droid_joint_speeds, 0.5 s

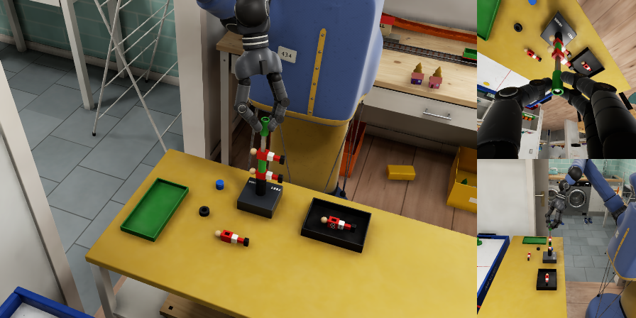R joints 140 29 -107 120 -59 21 60, 649 31 279, 32 27 -91, -63 77 0, 9, tips 0 -18 177, 15 16 178, -15 12 178. Torso joints 503. Camera 1595 313 1042, -70 -26 -67, -36 93 2

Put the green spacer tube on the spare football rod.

[-0.10, 0.00, -0.03, 0.09, 0.04, -0.16, 0.04, 1.00, 0.000, 0.000, 0.000, 0.000, 0.000, 0.000, 0.000, 0.000, 0.000, 0.003]
